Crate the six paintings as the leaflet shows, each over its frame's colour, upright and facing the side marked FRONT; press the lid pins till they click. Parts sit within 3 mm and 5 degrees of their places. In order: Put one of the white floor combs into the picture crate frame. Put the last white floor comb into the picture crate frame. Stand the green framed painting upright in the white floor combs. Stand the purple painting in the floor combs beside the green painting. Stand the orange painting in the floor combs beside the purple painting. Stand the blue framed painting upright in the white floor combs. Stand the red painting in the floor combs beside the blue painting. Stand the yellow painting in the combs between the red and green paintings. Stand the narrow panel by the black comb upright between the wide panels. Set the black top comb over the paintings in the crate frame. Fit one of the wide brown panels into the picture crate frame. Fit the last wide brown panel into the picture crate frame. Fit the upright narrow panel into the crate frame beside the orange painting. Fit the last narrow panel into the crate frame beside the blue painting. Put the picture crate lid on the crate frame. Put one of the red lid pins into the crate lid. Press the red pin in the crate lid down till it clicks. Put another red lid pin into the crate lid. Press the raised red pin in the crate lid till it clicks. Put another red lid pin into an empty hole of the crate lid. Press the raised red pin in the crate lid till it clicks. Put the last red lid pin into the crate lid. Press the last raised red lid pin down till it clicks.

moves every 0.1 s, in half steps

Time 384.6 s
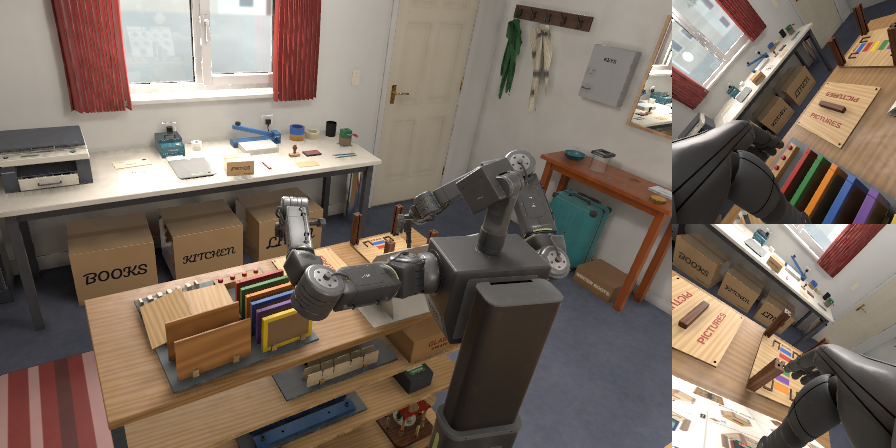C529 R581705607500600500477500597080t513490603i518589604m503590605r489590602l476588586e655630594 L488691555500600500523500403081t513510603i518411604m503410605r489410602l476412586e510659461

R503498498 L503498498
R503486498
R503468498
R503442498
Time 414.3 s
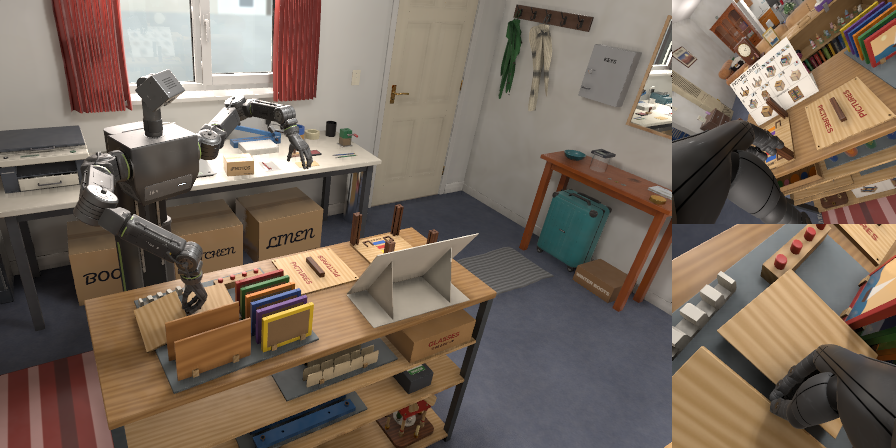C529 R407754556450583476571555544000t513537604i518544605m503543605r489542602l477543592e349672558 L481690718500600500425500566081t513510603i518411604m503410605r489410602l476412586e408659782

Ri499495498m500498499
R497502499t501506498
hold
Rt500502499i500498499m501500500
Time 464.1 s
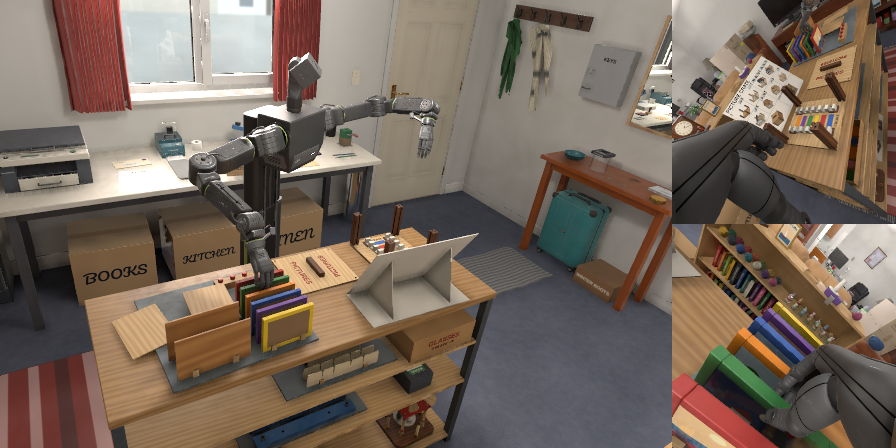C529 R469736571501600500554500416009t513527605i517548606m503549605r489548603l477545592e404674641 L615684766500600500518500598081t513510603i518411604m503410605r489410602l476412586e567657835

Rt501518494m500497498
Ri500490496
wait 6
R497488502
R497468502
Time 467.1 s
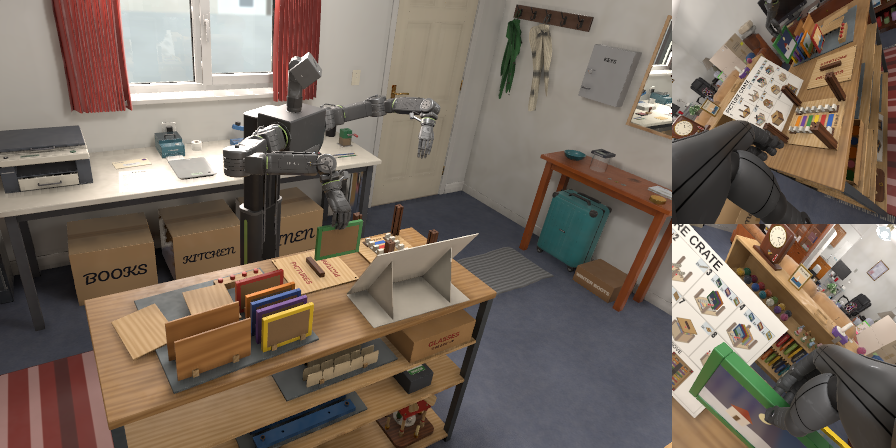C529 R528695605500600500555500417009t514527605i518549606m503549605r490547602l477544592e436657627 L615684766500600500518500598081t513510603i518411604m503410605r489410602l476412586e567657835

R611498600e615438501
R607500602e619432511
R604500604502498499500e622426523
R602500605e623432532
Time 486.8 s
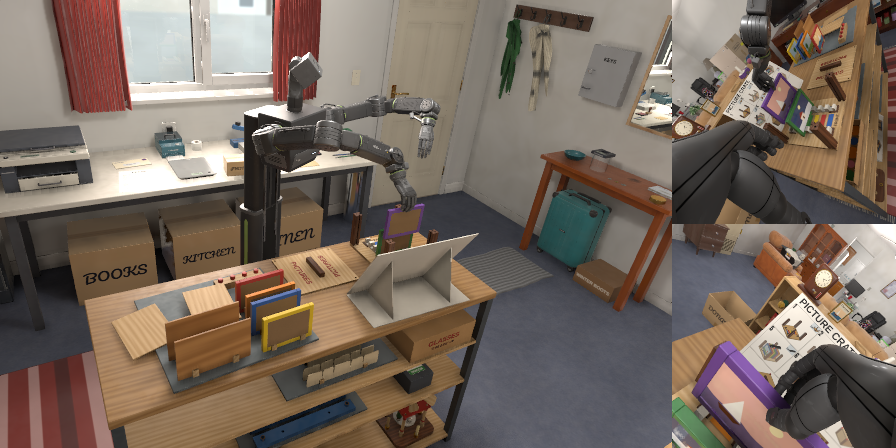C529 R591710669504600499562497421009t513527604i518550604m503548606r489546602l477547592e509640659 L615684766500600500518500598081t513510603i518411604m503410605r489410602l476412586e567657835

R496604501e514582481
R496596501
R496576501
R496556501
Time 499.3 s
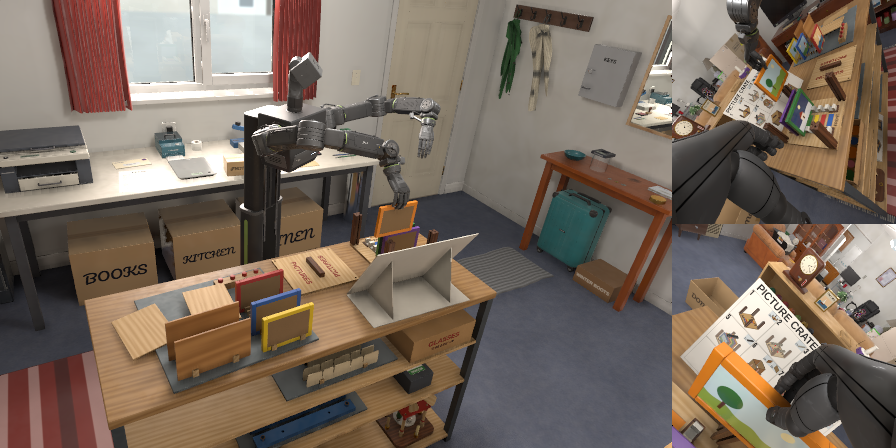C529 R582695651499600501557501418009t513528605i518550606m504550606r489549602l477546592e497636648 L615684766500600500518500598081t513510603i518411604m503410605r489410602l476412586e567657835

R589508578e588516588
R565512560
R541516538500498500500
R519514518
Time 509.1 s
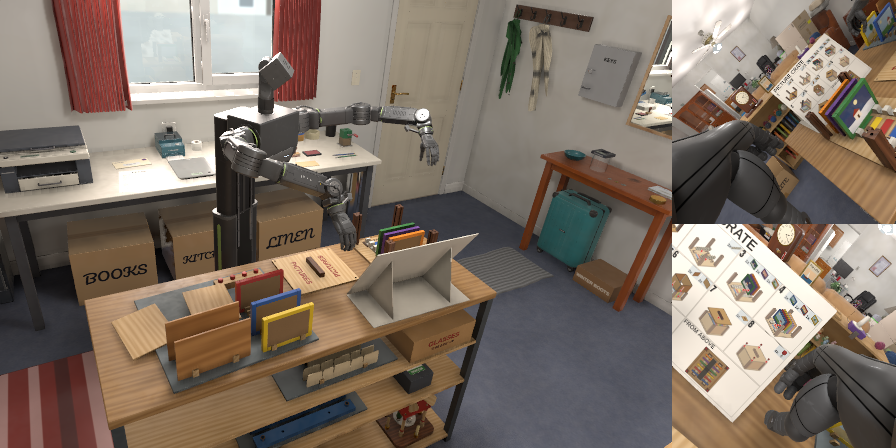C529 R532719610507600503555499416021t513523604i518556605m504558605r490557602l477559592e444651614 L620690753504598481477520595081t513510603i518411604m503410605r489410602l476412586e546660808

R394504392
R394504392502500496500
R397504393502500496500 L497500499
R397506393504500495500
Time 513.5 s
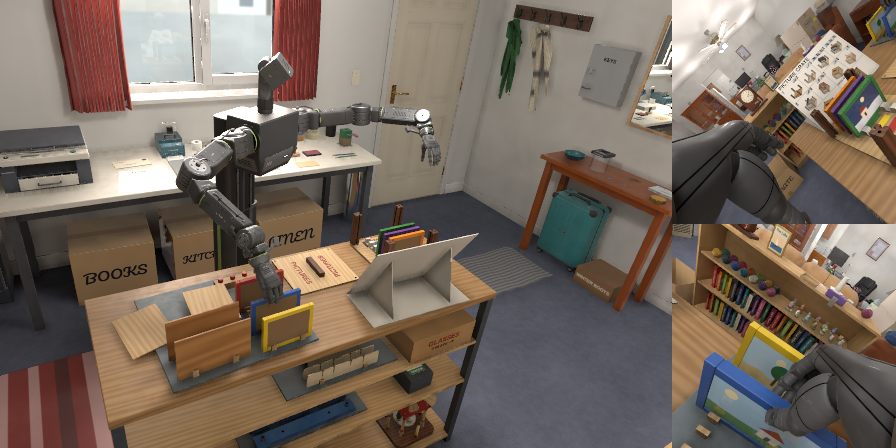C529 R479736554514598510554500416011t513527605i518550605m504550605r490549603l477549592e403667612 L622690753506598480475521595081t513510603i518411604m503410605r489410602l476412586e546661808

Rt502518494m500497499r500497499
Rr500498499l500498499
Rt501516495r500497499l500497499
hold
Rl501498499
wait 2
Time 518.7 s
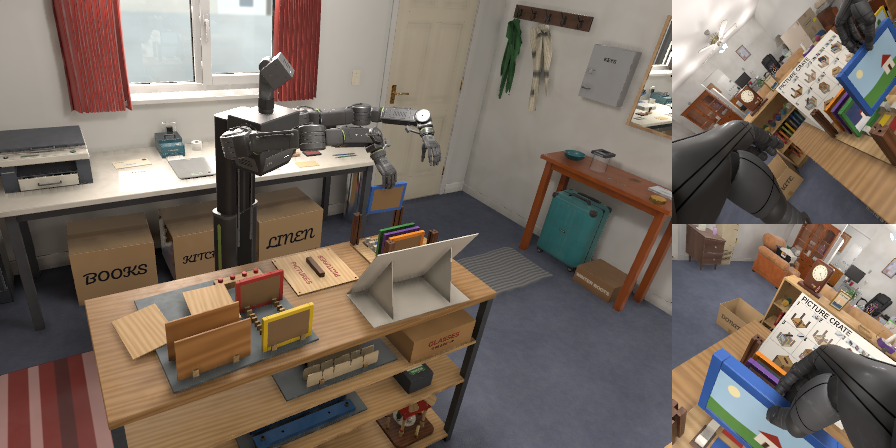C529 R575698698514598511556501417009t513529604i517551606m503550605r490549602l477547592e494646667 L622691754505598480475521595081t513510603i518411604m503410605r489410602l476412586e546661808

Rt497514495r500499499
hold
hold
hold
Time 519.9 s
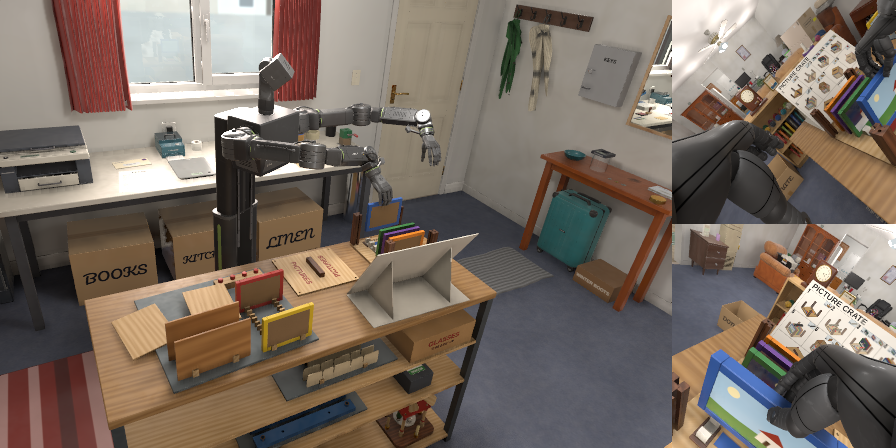C529 R574718698518598508558496419009t512528604i517550605m503550605r490549602l477548592e496661664 L622691754505598480475521595081t513510603i518411604m503410605r489410602l476412586e546661808

R494574499e503560505
R494554499e499550503
R494532499
hold
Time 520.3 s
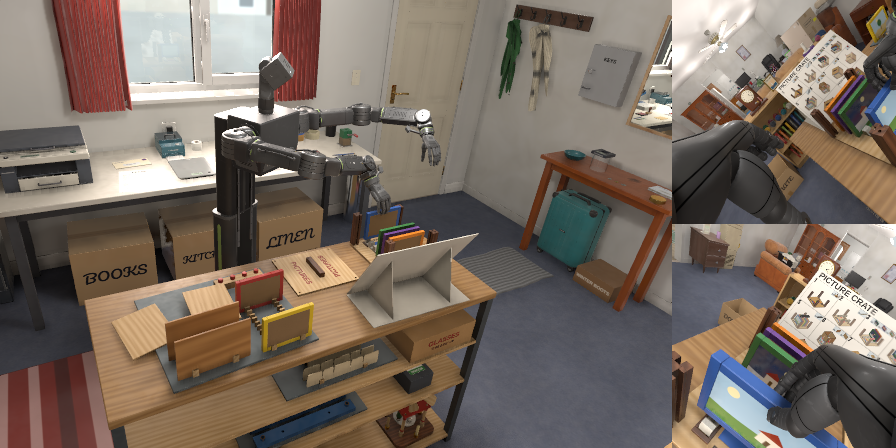C529 R574727698518598508558496419009t512528604i517550605m503550605r490549602l477548592e496670664 L622690754506598480475521595081t513510603i518411604m503410605r489410602l476412586e546661808

hold
Rt499514495l500498499
hold
hold
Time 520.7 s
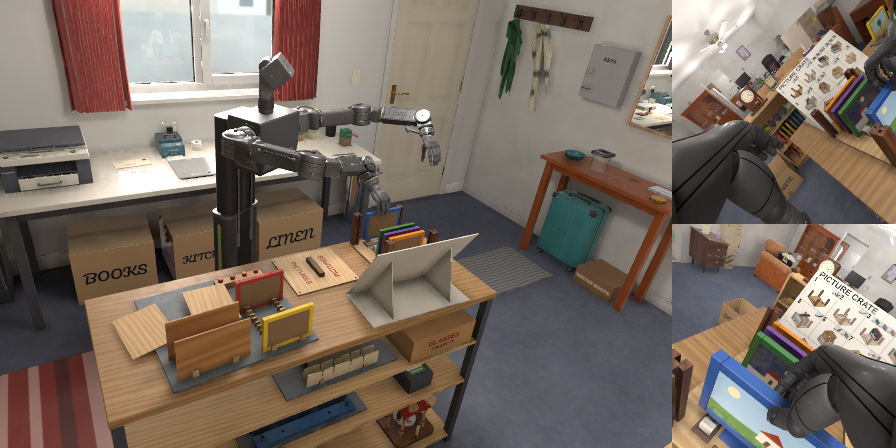C529 R574727698518598508558496419009t512528604i517550605m503550605r490549602l476547592e496671664 L622690754506598480475521595081t513510603i518411604m503410605r489410602l476412586e546661808

R497504499500502500500
R498510501500504500500
R498520501500504500500
R497528499500504500500
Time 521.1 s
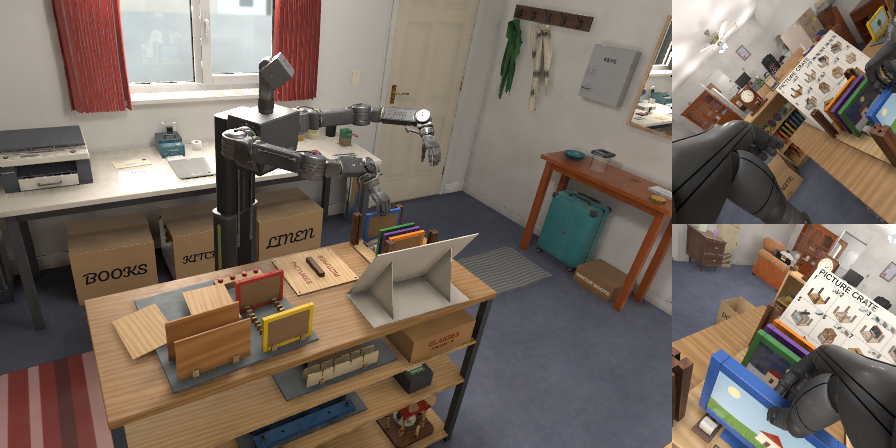C529 R574729699518598508557496418009t512528604i517550605m503550605r490549602l476547592e496672665 L622690754506598480475521595081t513510603i518411604m503410605r489410602l476412586e546661808

R497530499
R497528499
R497520499
hold
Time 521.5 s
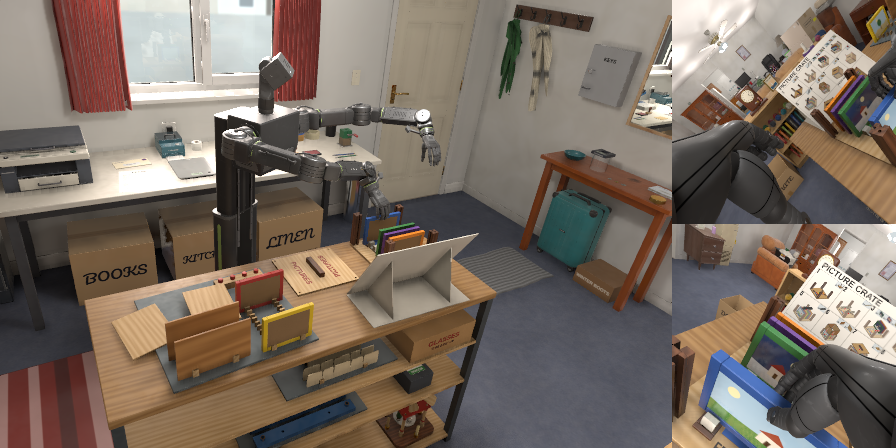C529 R574733699518598508556496417009t512528604i517550605m503550605r490549602l476547592e496675666 L622690754506598480475521595081t513510603i518411604m503410605r489410602l476412586e546661808

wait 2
Rt499511497i500494498m500498499l501499500
Rt500504499i500498499m500499500r500499500
Rt500499500i500501500m500501500r500501500l500501500
Rt500499500m500502500r500502500
Rt500498500i500502500m500502500r500503500l500502500
Rt500498500i500503500m500503500r500503500l500503500
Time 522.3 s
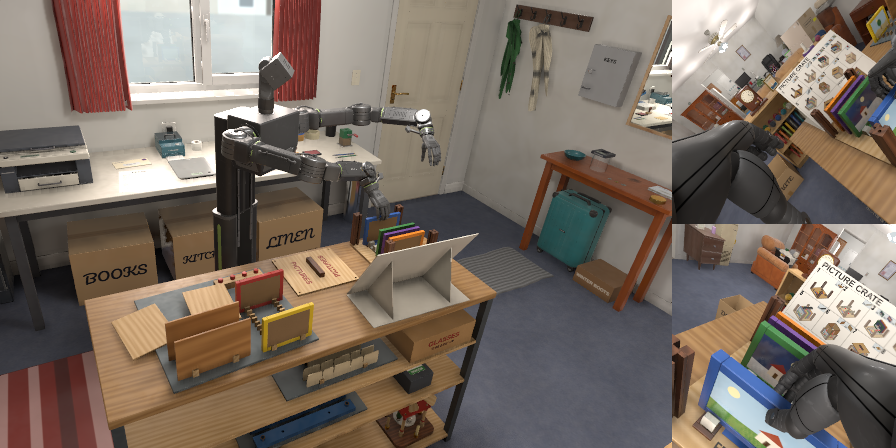C529 R575734698518598508556496417013t513526605i517552605m503552605r490551602l477548592e496675666 L622690754506598480475521595081t513510603i518411604m503410605r489410602l476412586e546661808

Rt500497500i500504500m500503500r500503500l500504500
Ri500502500
Rm500502500r500503500l500506500
Rl500506500
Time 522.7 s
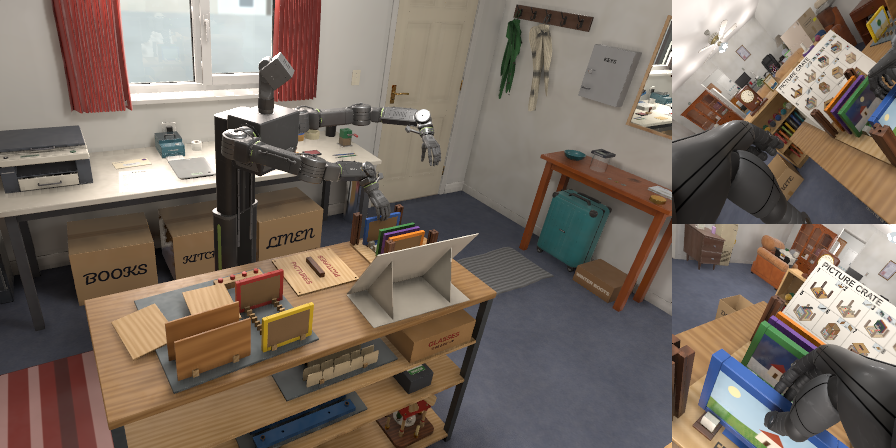C529 R574734699518598508556496417019t512523605i518555605m503555605r490554602l477553592e496675666 L622690754506598480475521595081t513510603i518411604m503410605r489410602l476412586e546661808

hold
R496486498
R493470497
R483450485e495458474
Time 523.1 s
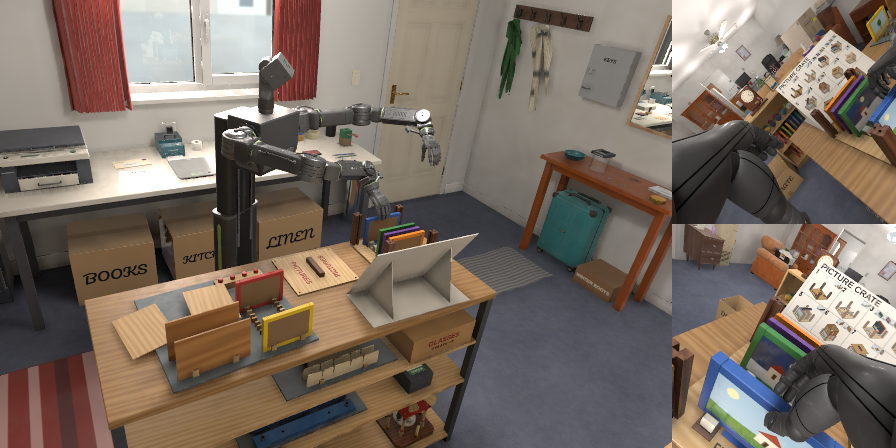C529 R574732698518598508556496417019t512523605i518555605m503555605r490556602l477558592e496674666 L622690754506598480475521595081t513510603i518411604m503410605r489410602l476412586e546661808

R469440470e490438456
R448444446e478422430 Le503498491
R426456424t500499500i500502500m500501500r500502500l500501500e462408413
R410472406e449396407
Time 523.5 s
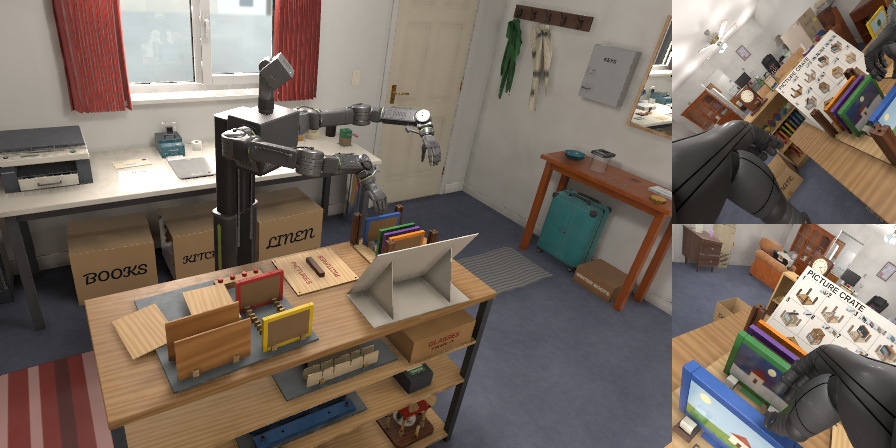C529 R568723692519598508556496418020t512523605i518555605m503555605r490556602l477558592e493664656 L622691754505598480475521595081t513510603i518411604m503410605r489410602l476412586e546661808

R399484396i500501500e439394411
R393494391501502504500e430412412
R392500389e423418419
R392502389e416436419
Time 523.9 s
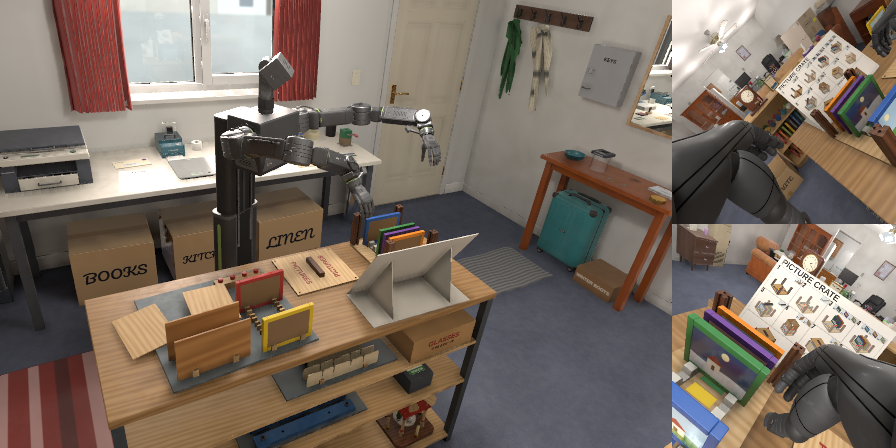C529 R553721675519598508556496417021t512522605i518556605m503556605r490557602l477559592e483649641 L622690754505598480475521595081t513510603i518411604m503410605r489410602l476412586e546661808

R393502388502502503500e408452417
R393502391502502503500e399470415
R393502391e387490411
R393504391
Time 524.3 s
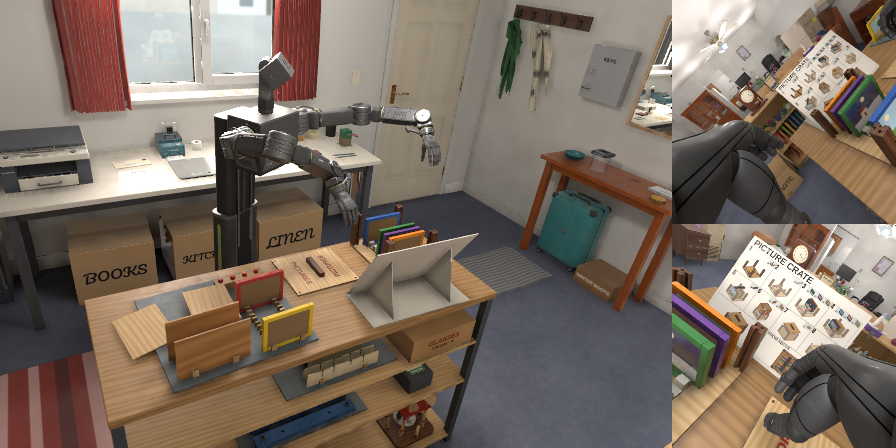C529 R536721658518598508555497417021t512522605i518556605m503556605r490557602l477559592e467643628 L622690754505598480476521595081t513510603i518411604m503410605r489410602l476412586e546661808

R395504390
R395504390
R394502392501500502500e347532437
R394502392e334552446
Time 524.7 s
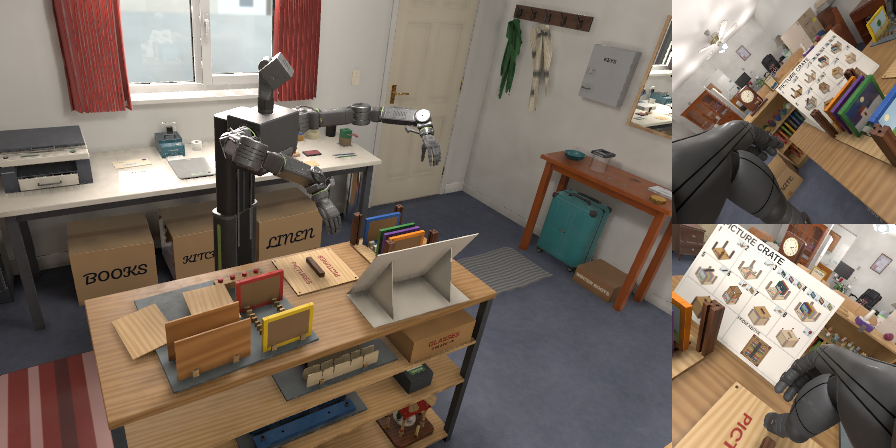C529 R520721640517598509556498417021t512522605i518556605m503556605r490557602l477559592e445646615 L622690753505598480476521595081t513510603i518411604m503410605r489410602l476412586e546661808

R394504392499502503500e324566457
R396504391499502503500e324574476
R396504391e328574496
R396502391e334570513
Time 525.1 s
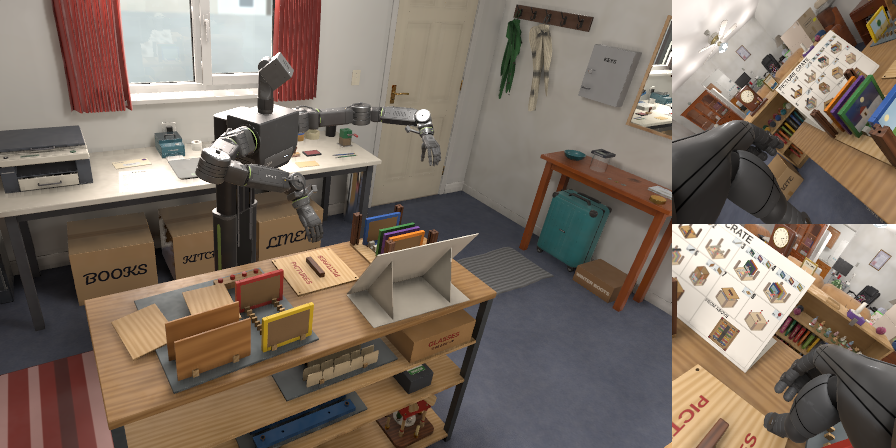C529 R504721623516598509555499417021t512522605i518556605m503556605r490557602l477559592e416657610 L622690753505598480476521595081t513510603i518411604m503410605r489410602l476412586e546661808

R393502391
R393502391499502503500
R393504391
R396504391
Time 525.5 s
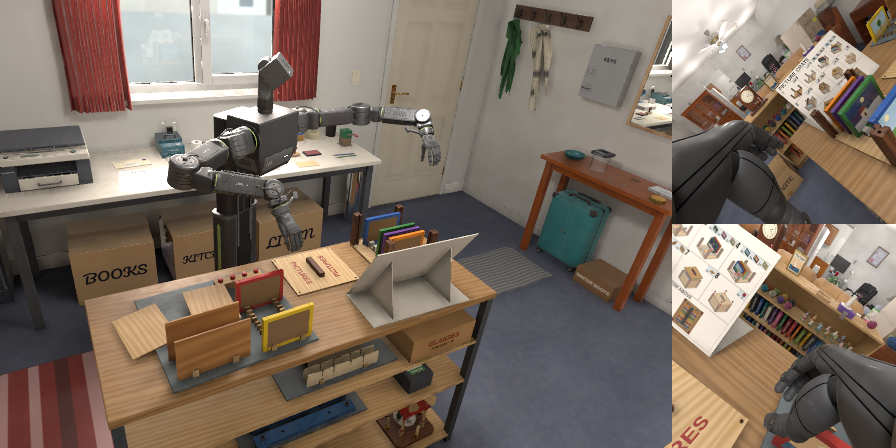C529 R487721606515598509555499416021t512522605i518556605m503556605r490557602l477559592e392666615 L622690753506598480475521595081t513510603i518411604m503410605r489410602l476412586e546661808

R397504393
R397504393e420534550
R402506397e436532544
R414516413
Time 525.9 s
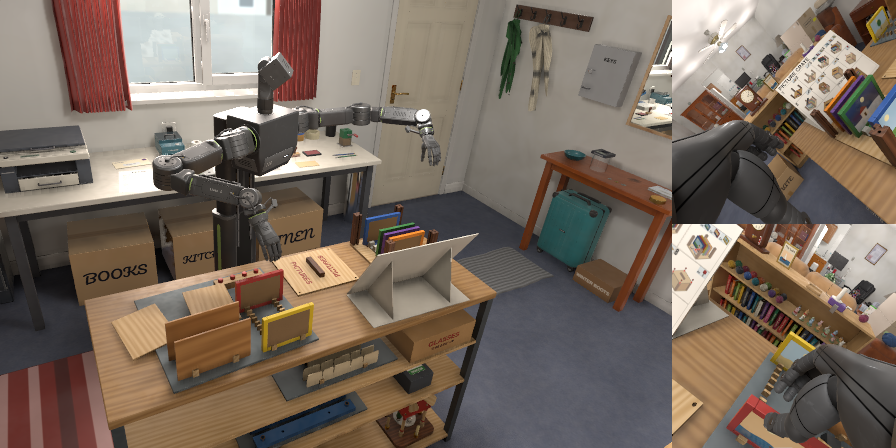C529 R471721589515598509555500416021t512522605i518556605m503556605r490557602l477559592e378672623 L622690753506598480475521595081t513510603i518411604m503410605r489410602l476412586e546661807

R432528429
R456540455
R475544476
R487534492
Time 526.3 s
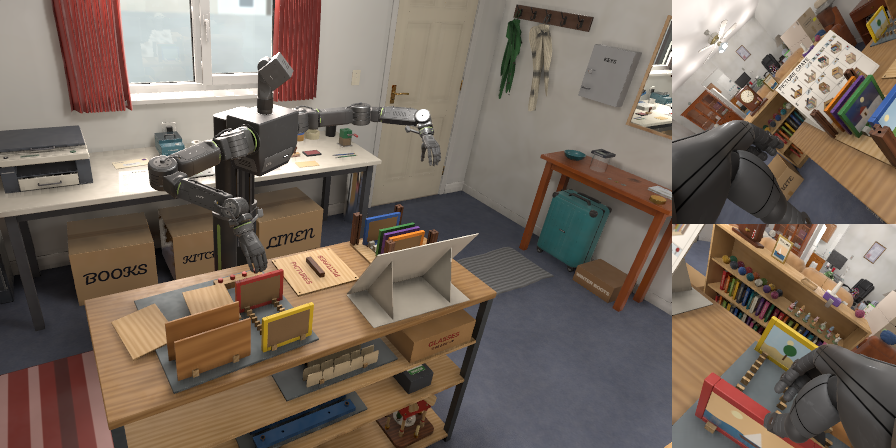C529 R463726580515598509555500416021t512522605i518556605m503556605r490557602l477559592e375673626 L622690753506598480475521595081t513510603i518411604m503410605r489410602l476412586e546661807

hold
hold
hold
hold
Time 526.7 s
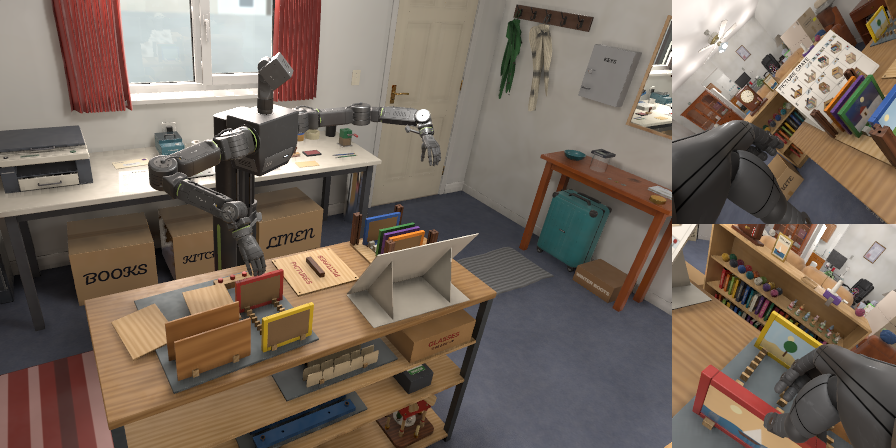C529 R462729579515598509554499416021t512522605i518556605m503556605r490557602l477559592e375673626 L622690753506598480475521595081t513510603i518411604m503410605r489410602l476412586e546661807

hold
hold
R501502502
R502502503
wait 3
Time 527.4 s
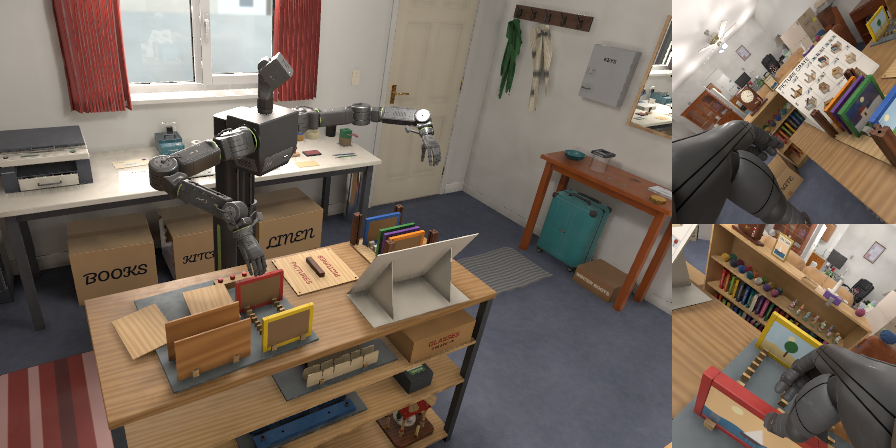C529 R462729580515598509554499416021t512522605i518556605m503556605r490557602l477559592e375673626 L622690753506598480475521595081t513510603i518411604m503410605r489410602l476412586e546661807

hold
R498512501501500502500
R498522501
R500532500
R500538500t500502500i500498500m500498500r500498500l500498500
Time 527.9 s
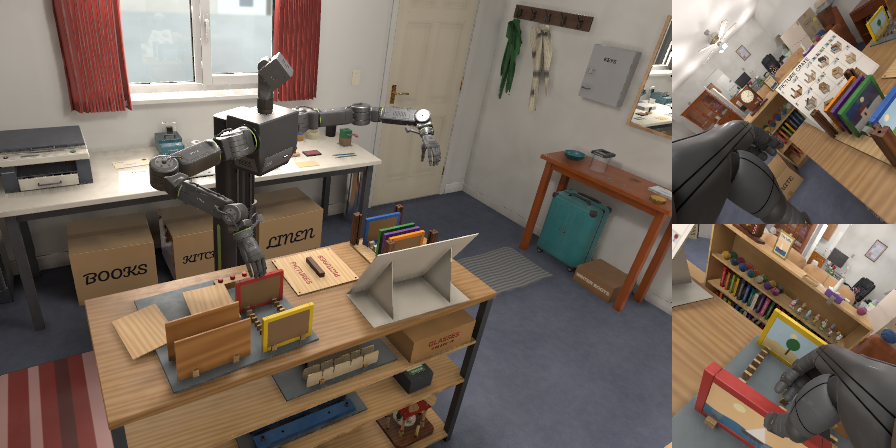C529 R462731580514599509555500416021t512522605i518556605m503556605r490557602l477559592e376673625 L622690753506598480475521595081t513510603i518411604m503410605r489410602l476412586e546661807

R500536500502502499500t501505499m500499500r500497500
R498530501t500502500m500498500r500498500
hold
R498510504500500500500
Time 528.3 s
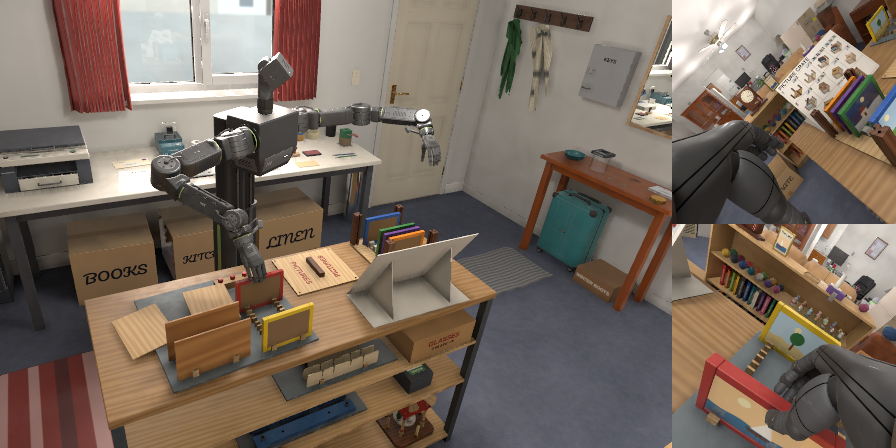C529 R463736579515598510554501416017t513525604i518554605m503554605r490555602l477557592e377672624 L622690753506598480475521595081t513510603i518411604m503410605r489410602l476412586e546661807

hold
Rt500502500i500498500m500497500r500498500l500497500
Rt500505500i500495500m500495500r500495500l500495500
R500502500m500495500l500495500
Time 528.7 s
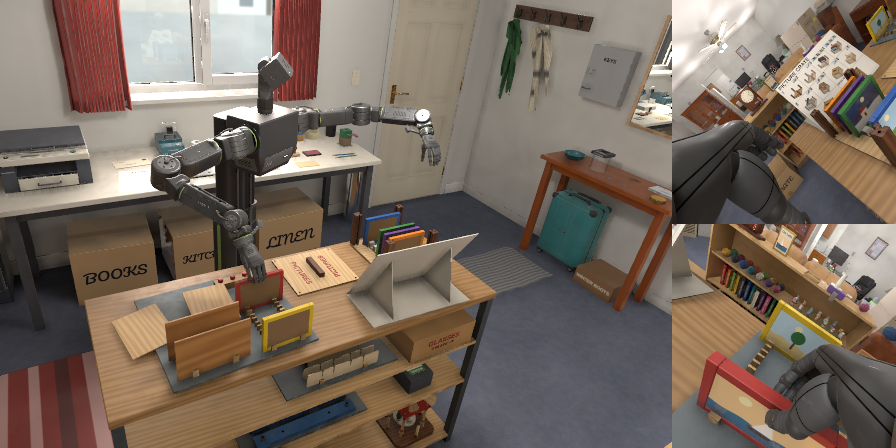C529 R463736580514598510554501416014t513526605i518553605m503552605r490553602l477554592e377672624 L622690753506598480475521595081t513510603i518411604m503410605r489410602l476412586e546661807

Rt500505500i500495500m500495500r500495500l500495500
Rt500502499i500499499m500499499r500494500l500494500
Rt501508497i500497499m501498499
Rt501515495i500495498m501497498r500498499
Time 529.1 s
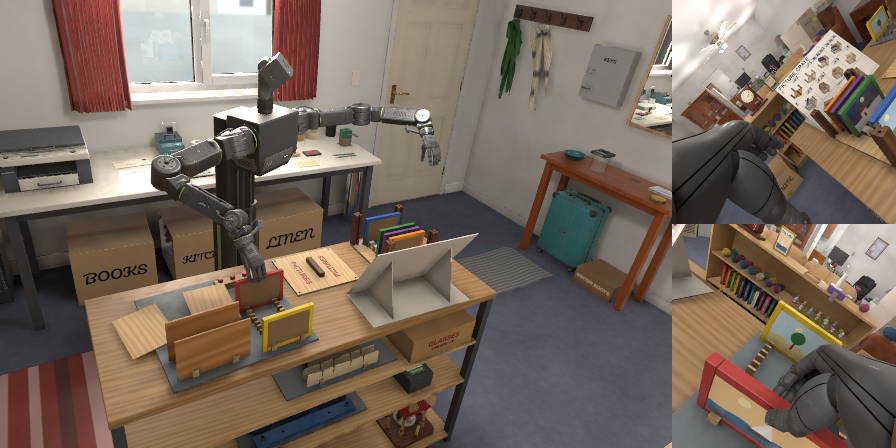C529 R463736580514598510554501416011t512526605i518550605m503550605r490549603l477548592e377672624 L622690753506598480475521595081t513510603i518411604m503410605r489410602l476412586e546661807

Rt502518494i500494498r500498499
Rr500497499
Rr500497499
Rl501498499
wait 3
R498486501
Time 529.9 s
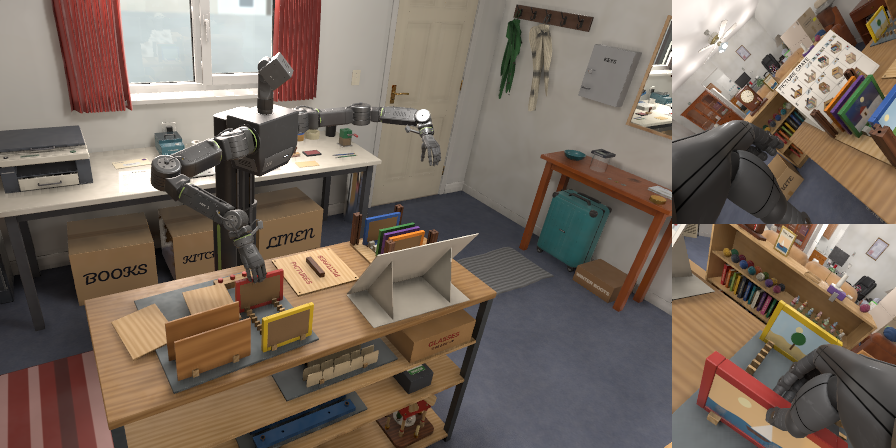C529 R463736580514598510554501416009t513527605i518549605m504550605r489549603l477548592e377672624 L622690753506598480475521595081t513510603i518411604m503410605r489410602l476412586e546661807

R499468503
R504438507
R511412517
R527394530
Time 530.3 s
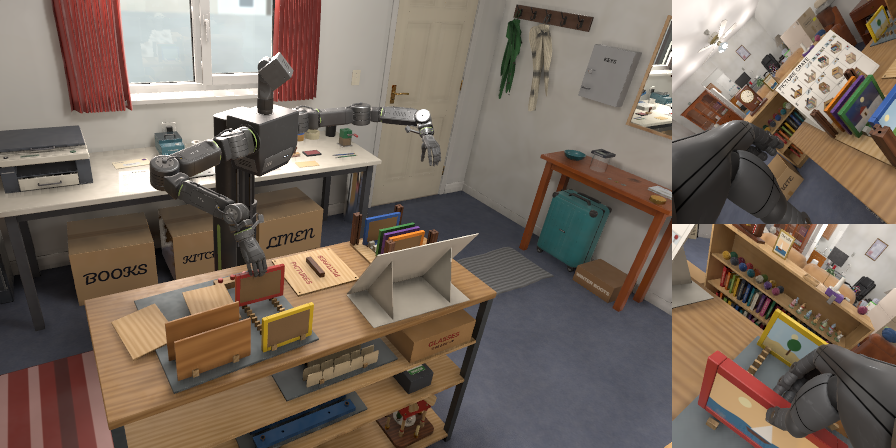C529 R463729580514598510554501416009t514528604i518551605m504550605r489548602l477547592e376672625 L622690753506598480475521595081t513510603i518411604m503410605r489410602l476412586e546661807

R545390547
R564398566t499515495i499492498r501497499
R577412578
R587426589
